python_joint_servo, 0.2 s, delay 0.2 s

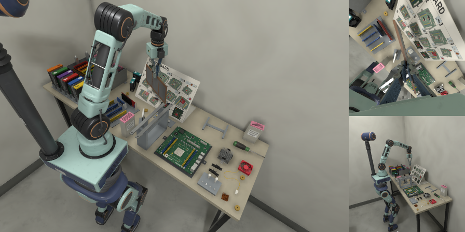R joints 17 22 18 94 -7 65 -53, 523 -28 345, 0 0 -100, 82 -57 0, 5. Torso joints 405. Base. Camera -316 -423 1009, 65 20 -73, 39 -91 11
arm.servo_j([0.295, 0.382, 0.307, 1.644, -0.128, 1.134, -0.919])
arm.gripper.move(0.005)
torso.move(0.405)
base.move(0.000, 0.000, 0.000)

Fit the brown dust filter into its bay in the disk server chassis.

arm.servo_j([0.297, 0.380, 0.307, 1.646, -0.126, 1.133, -0.921])
arm.gripper.move(0.000)
base.move(0.002, 0.039, 0.046)
